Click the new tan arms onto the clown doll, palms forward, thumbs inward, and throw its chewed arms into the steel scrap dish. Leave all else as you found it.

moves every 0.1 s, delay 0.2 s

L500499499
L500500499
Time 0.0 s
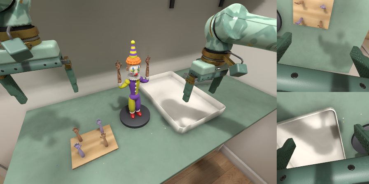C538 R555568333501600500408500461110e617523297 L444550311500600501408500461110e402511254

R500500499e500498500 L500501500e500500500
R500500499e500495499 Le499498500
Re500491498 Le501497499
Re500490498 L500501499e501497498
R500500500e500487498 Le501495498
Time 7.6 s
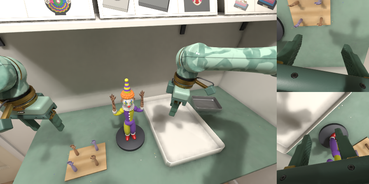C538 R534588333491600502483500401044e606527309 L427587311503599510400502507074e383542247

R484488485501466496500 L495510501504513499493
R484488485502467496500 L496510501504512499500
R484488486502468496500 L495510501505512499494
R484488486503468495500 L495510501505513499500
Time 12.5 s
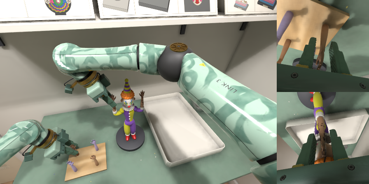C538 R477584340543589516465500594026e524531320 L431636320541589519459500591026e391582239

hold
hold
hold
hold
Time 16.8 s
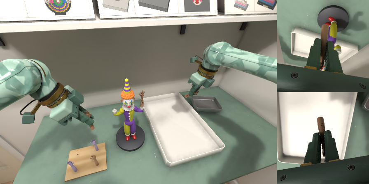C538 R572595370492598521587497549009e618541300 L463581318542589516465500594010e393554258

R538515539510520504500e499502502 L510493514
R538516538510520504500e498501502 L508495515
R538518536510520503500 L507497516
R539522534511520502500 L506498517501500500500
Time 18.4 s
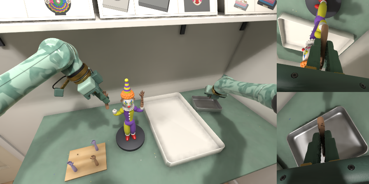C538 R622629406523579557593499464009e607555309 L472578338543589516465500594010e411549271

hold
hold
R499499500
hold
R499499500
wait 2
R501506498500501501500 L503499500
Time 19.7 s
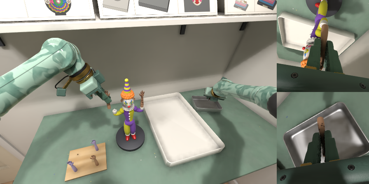C538 R622635406523579557593500463009e604559310 L474578339543589516465500594010e413549272

R501508498 L508504501
L508505502
L506505501
L502505500
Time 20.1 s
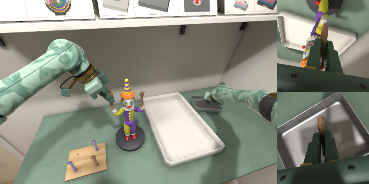C538 R623640405523579557593500463009e603561311 L477579340543589516465500594010e414550273

L500505499
L500505499
L500505499
R500500500 L500505500
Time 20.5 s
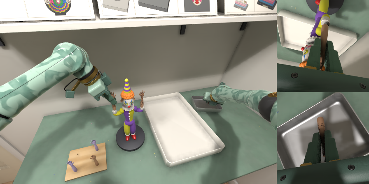C538 R623640405523579557593500463009e603561311 L478581340543589516465500594010e416551273

L500502500
hold
hold
R500500500500500500525 L500503499
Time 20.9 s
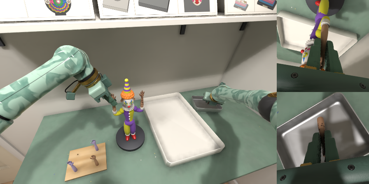C538 R623640405523579557593500463009e603561311 L478583340543589516465500594010e415552273

L500505499
L500506500
L500507500
R500500500
hold
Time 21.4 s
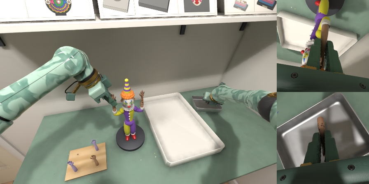C538 R623640405523579557593500462009e602561311 L478583341543589517465499594010e415552273

L500505500
L500502500
L500500500
L500497500
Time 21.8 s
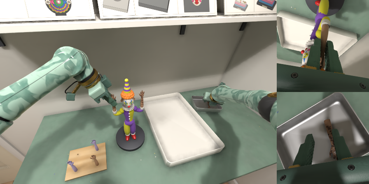C538 R623641405523579557593500463034e603561311 L478583340543589517465499594010e415552273

hold
hold
hold
hold
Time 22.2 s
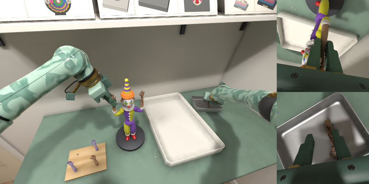C538 R623640405523579557593500462034e603561311 L478583340543589516465500594010e415552273

hold
hold
hold
hold
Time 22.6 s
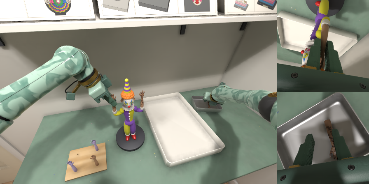C538 R623640405523579557593500462034e603561311 L478583340542589516465500594010e415552273

hold
hold
hold
hold
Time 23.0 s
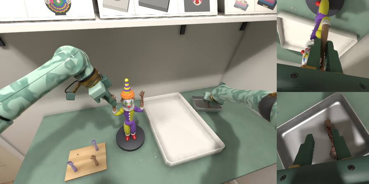C538 R623640405523579557593500462034e603561311 L478583340542589516465500594010e415552273

L500497500500500500524
hold
hold
hold
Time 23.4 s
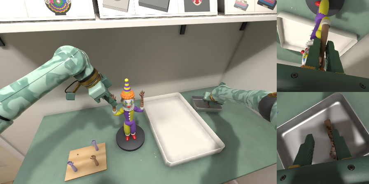C538 R623640405523579557593500462034e603561311 L478583340543589516465500594027e415552273

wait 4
L500499499
hold
hold
hold
R500493498499502501500 L492497496
R500487497497503501503 L483495492
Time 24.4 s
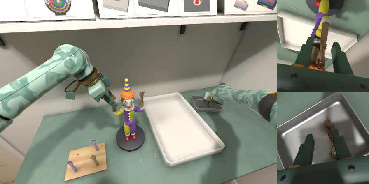C538 R623641405523579557593500462034e603561311 L478582340542589516465500594034e415551273

R499479495496504502500 L474493485
R498474494495506503505 L471494477
R498468492494508504500 L477496463
R497464491492508504500 L485498451499501499500e464509473
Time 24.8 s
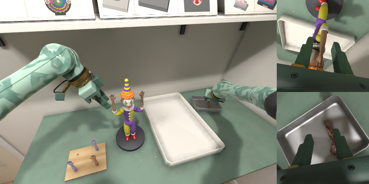C538 R623633403524582551590501457040e606556310 L469580335542589517465499594034e406552268

R493462488491509505500 L491501444499504500500
R489462484491510506504 L493503444499509501505
R482466480491511507500 L496506455499520502500
R477471477491511508500 L499509470499529503505
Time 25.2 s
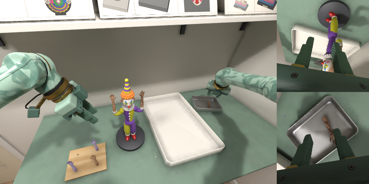C538 R620618398524589538583501445044e610549308 L464580314543589515470499595037e392554256

R471479475491511508500 L502511483499534504500
R468484473491511508500 L502512490500535504500
R466486471492510508500 L502511493501534504500
R466487471492510508500 L501511494502534505500
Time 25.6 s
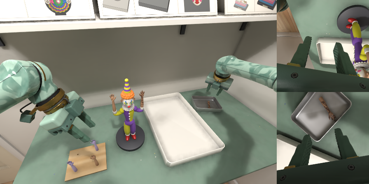C538 R611609390520595526575502434044e612545306 L464584305541591498508499600042e392556256

R465488471492510508500e503492497 L501510495503534506500
R465488472492510508500 L500510496504533506500
R465488472493510508500 L500511496504533505500
R464488471493510508500 L500511495504533505500e514506510
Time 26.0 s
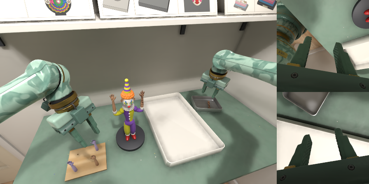C538 R595603377511599513563503422044e615542303 L464589303527595483559498581042e400556263

R464487472493510508500 L500511496503533504500e514507509
R464488472493509509500 L500511496502533502500
R464487472493509509500 L500510496502534501500e510499506
R464487471494510510500 L501510496501534500500e507493506
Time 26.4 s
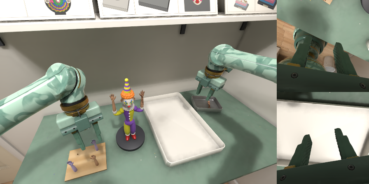C538 R582598367503600505552502415044e616540302 L464593302513597478587499549042e404557266

R464487472495510510500 L501510497500534500500e507491506
R464488473495510510500 L501510497498533500500e509493507
R463486473496510510500 L500510496497533501500e511492507
R463486473496510511500 L500510496496533501500e512490508
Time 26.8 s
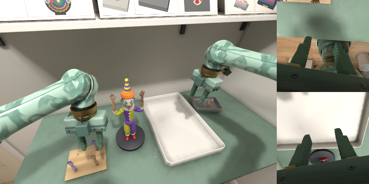C538 R566592354489599498538502408044e618539300 L465598300499597474600500496042e409555269

R464486473497510511500 L500509496495534502500e514487509
R464487473496510511500 L500509497494533503500e515489509
R464486474496510510500 L499509498494533503500e515491508
R463486474496510510500 L499510498495533503500e514493507
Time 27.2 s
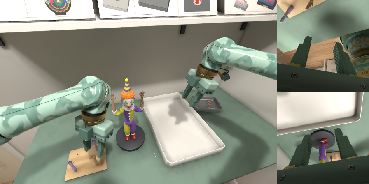C538 R551587344474597497524503403044e619539298 L465603299482594472587501450042e415551273

R461486477497509511500 L499510498496534503500e513495505
R460487482497509511500 L500510499497534503500e511497504
R458490494497508509500 L501513501498533504500e511504503
R458493506498506507500 L501520505498532504500e510513502
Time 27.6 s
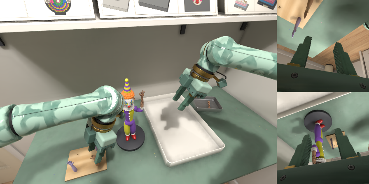C538 R538582336462593497512502401044e619538298 L464607298467592477558500419042e419549275

R463496516499504504500 L500532512498527503500e511527500
R470499522e477493522 L501543518499519501500
R477501522 L502543519500511500500
R482500519500500501500 L501537517501506500500
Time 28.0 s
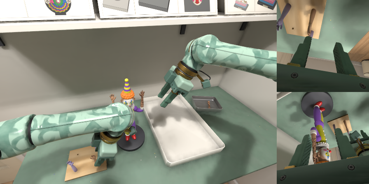C538 R522579339456590498504500400044e612536306 L465617302456589491520500402042e424554276

R487500514 L501528512501503500500
R491500510 L501519508501502500500
R495500505 L501510504
L500503502
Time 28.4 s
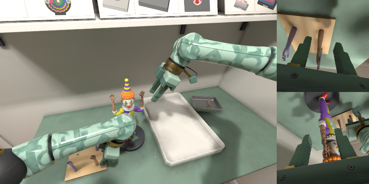C538 R515580347455589498504500400044e603534313 L465632309455589495511500401042e430572272

hold
hold
hold
R498499499 L498499499 B500499499
R494499499 L495499497500499500500 B500498497
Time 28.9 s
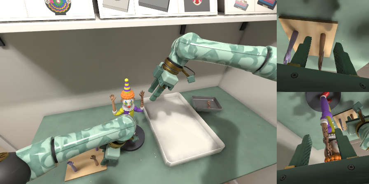C538 R515580347455589498504500400044e603534313 L465633309455589495511500401042e430573272

R491499498500499500500 L492500496 B500496495
R488500497 L490500495500498500500 B500494493
R485500497500498500500 L487500494 B500492491
R482500496500498500500 L485499493500498500500 B499491489
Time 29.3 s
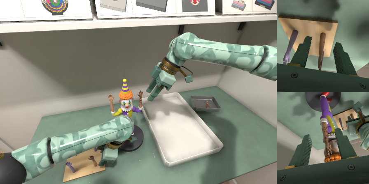C538 R511580346455589498505500400044e600534315 L462633308455589495512500401042e427573271

R478499495500497500500 L481499491500497500500 B499489488
R475499494501497501500 L479499489500497500500 B500488486
R473499494501497501500 L477500488500497500500 B500487485
R471500493500497500500 L476500488499497500500 B499486483
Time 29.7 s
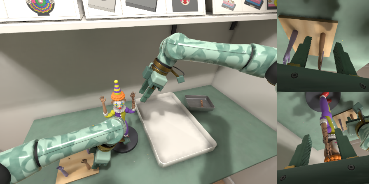C538 R504580345455589496508500400044e594533318 L456633305455589494515501401042e421572269

R469499492500497500500 L474499487499496500500 B499485482
R468499490500496500500e472494510 L473499485500496500500 B499484481
R467499491500496500500 L472500485500496500500 B499483481
R466499490500496500500 L472500484500496500500 B499483480
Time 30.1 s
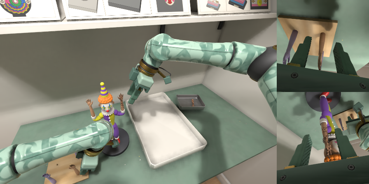C538 R491580342455589494513500401044e584533323 L446633300456589491520500402042e411571265

R467499489500496501500 L473499483500496500500 B499483480
R466499488500496501500 L472499482499496501500 B499483480
R466499488500496500500 L472500482499496501500 B499483480
R467500488500497500500 L473500483500496500500 B500483480
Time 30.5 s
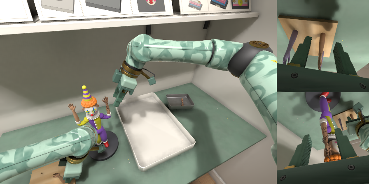C538 R475580337455589491520500402044e570531326 L432633293457589489526500403042e399570257

R469500488500497500500 L475500483500496500500e480501478 B500484481
R470499488501497501500 L476499483500496500500 B499485482
R472499488501496501500 L477499483500497500500 B499485482
R474499488500497500500 L479499483500497500500 B499486483
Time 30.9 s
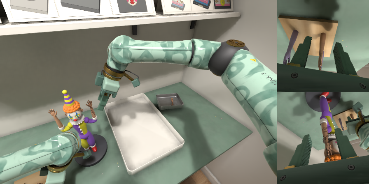C538 R464580333456589489524499403044e559531327 L423633286457589486531500405042e391569249

R477500490500497500500 L482500486499497500500 B500487485
R479500490500498500500e479498498 L483500488499497500500 B500489487
R481499491500498500500e482496497 L485500488500498500500 B500490489
R484499493500498500500 L487499490500498500500 B499492490
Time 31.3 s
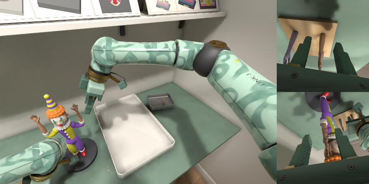C538 R453580329457589487528500404044e548531327 L414633280458589484535500406042e384569241

R488499493 L490499492 B499493492
R492500495 L493500493500499501500 B500495494
R494499497500499500500 L496500496 B500497496
L498500498500499500500
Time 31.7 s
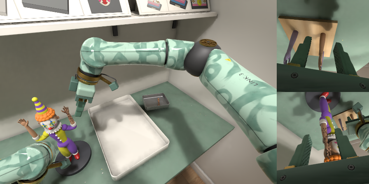C538 R447580326457589486530500405044e542530326 L409633276458589483537500407042e381568236

hold
hold
hold
R496504498500499500492 L495502497500500500493
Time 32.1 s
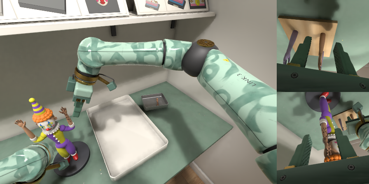C538 R446580326457589486531500405044e541530326 L409633276458589483538500407042e381568235

R490508496500498500485 L489505494500499500487
R484509494 L484507491
R482508494501499501497 L483506491500500501497
R484506494 L485504492
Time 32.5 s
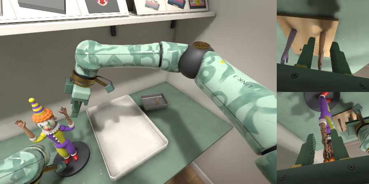C538 R443582325458589485533499406029e539531325 L406634274459589482539500408029e380568233

R488503495500500500500 L488503494500500500500
R494501497
hold
hold
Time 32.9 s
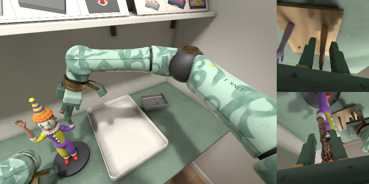C538 R437584322457589485533500406026e533533323 L400636272458589482539500408026e378569227

R501499500500500501474 L500499500500500500474
hold
hold
hold
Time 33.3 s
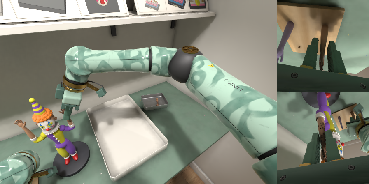C538 R437585322457589485533500406010e532534323 L400636271458589482539500408010e378569227

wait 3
L501500499
L501500500
hold
L501500500
hold
hold
R500497500 L501498500
R500495500 L501495500
R500492500 L500493500
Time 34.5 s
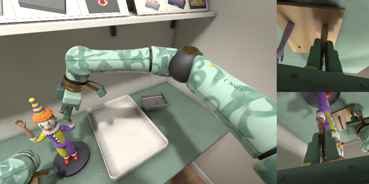C538 R437585322457589485533500406009e532534323 L400636272458589482539500408009e378569227

R501491499 L500492500
R501491500 L500491500
R501492500 L500492500
R500495500 L500495500
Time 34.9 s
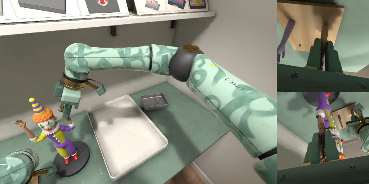C538 R437582322457589485533500406009e532533323 L400634272458589483539500408009e377568227

R500498499
hold
hold
R508499495 L501492500
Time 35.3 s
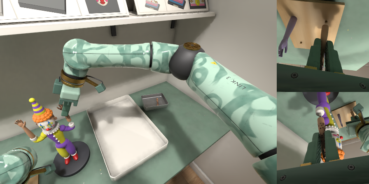C538 R437580322457589485533500406009e532531323 L400632272458589482539500408009e377566227

R517498489 L501483500
R527497483 L501473500
R534497480500500499500 L501467499
R543498483501497497500e536487504 L502460500
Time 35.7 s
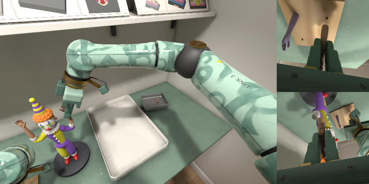C538 R443580319456589485533500406009e539530325 L400626272458589483538500408009e376562228

R549502492502494495500 L504454501
R547507512504489492500 L507451502
R541513532506485489500 L510451503499501500500
R534515544508483488500 L512451504
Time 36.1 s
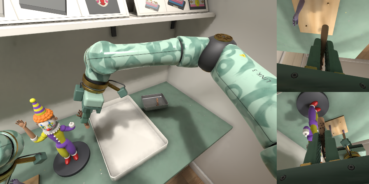C538 R459580315461591485538502408009e551527327 L401611272458589483538500408009e374554229

R532516548508483488500 L514451505e506455513
R533515548509483488500 L517452505500500500500e510452513
R533515549510484489500 L520454508e514449513
R532514549510484489500 L526460513e521454519
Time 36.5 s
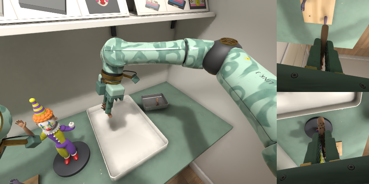C538 R475587335481598488562502421009e556530327 L407588274458589483537500407009e377531235

R531515550511483490500 L533469518500501499500
R531515550511483491500 L538481523
R531515551512483491500 L540491526500501500500
R531515551513483492500 L541499527
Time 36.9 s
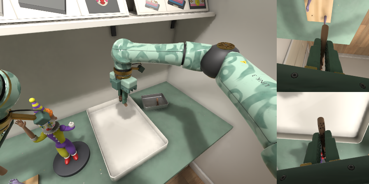C538 R488593355496600500579503438009e557534328 L420575281458589484536500407009e387516245

R530514551513483493500e505511501 L541503528
R530514550514483493500e509511500 L541505529
R530516550514483494500e510514500 L541506529501501499500
R530519548514483495500 L537506529
